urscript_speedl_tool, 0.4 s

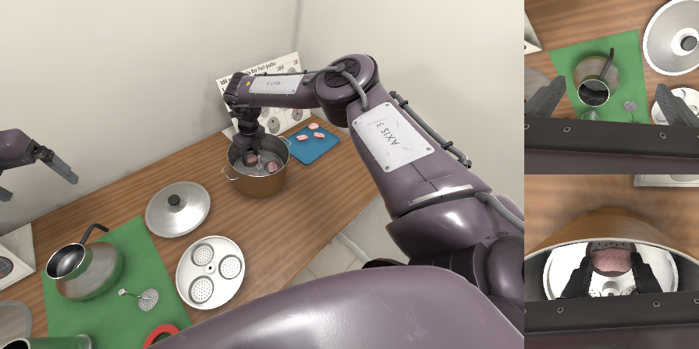R -42 553 521, 0 100 0, 71 0 70, 46. L -464 342 237, 0 100 0, 93 0 36, 110. Base. Camera 623, 0 79 62, 100 0 0

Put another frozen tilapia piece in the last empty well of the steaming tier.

speedl(in_tool([0.000, 0.000, 0.026, 0.00, -0.01, 0.00]), a=5) # right
rq_move(118) # right
speedl(in_tool([-0.001, 0.000, 0.000, 0.00, 0.00, 0.00]), a=5) # left
rq_move(0) # left
set_base([0.000, 0.000, 0.000])
